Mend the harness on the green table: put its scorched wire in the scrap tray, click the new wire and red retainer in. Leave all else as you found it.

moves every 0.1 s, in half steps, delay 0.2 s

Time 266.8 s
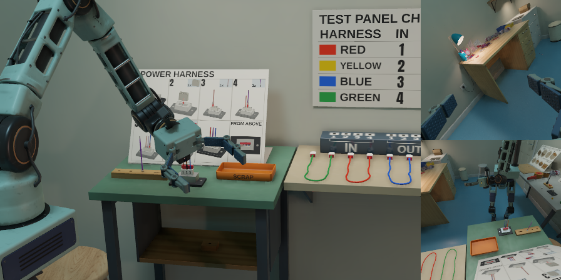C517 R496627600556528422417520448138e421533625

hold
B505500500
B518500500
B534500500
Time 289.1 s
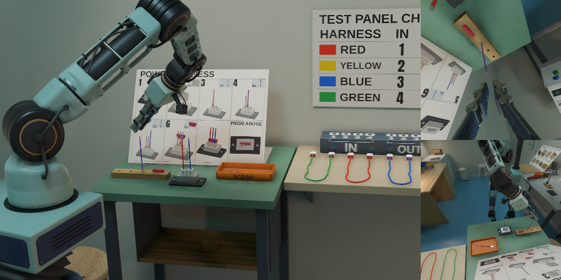C517 R442633724443573538444500417013e472543619

hold
R501510503498500499500
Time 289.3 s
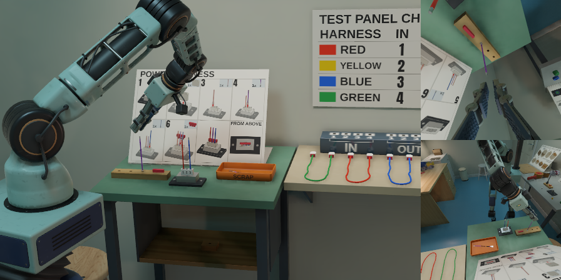C517 R442633724443573538444500417013e472543619

R501518506497500498500
R499524504
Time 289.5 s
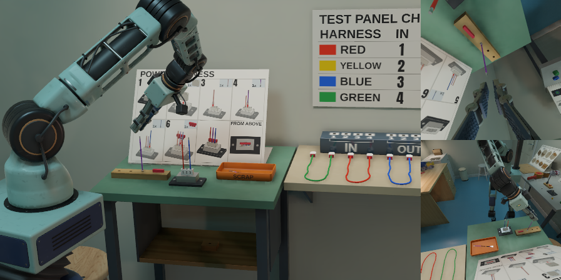C517 R442634724443573538444500417013e472543619

R499522502
hold
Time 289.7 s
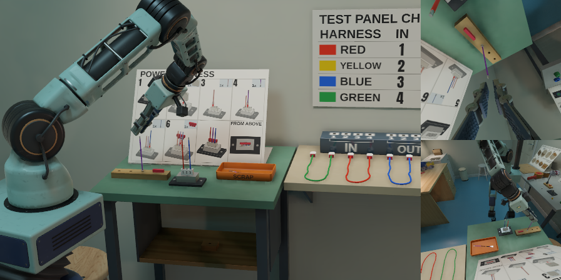C517 R442636725443574537444499417013e472545621

R500504500
R500502500500500500487
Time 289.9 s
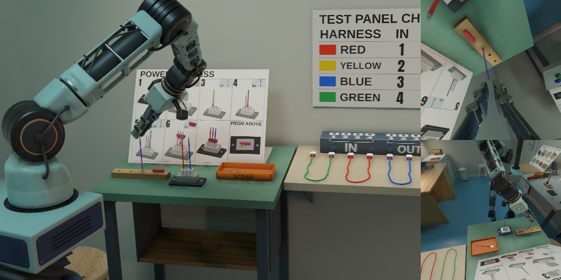C517 R442638725443574537444499417013e473545621

hold
hold
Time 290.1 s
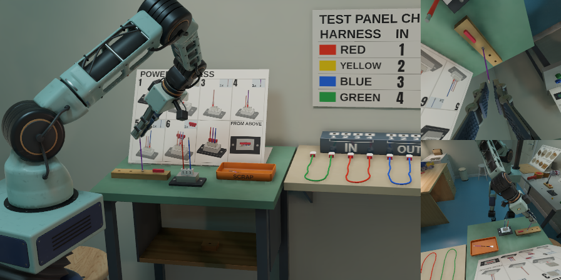C517 R442638725443574537444499417013e473546621

hold
hold
